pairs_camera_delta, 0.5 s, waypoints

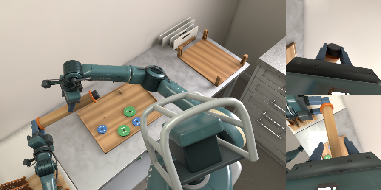R -307 27 1002, -33 52 79, -43 -83 36, 66. L -449 130 1051, -40 -69 60, -26 -54 -80, 39. Base. Camera 1148, -2 -58 -81

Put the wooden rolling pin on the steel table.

R: position x=-7 y=+12 z=+14 rotation rx=+0.1 ry=-0.1 rz=-0.5 | L: position x=+0 y=+0 z=-1 rotation rx=+0.6 ry=+0.6 rz=-0.5 grip=-11 | base forward=+0 left=+0 turn_left=+0.0
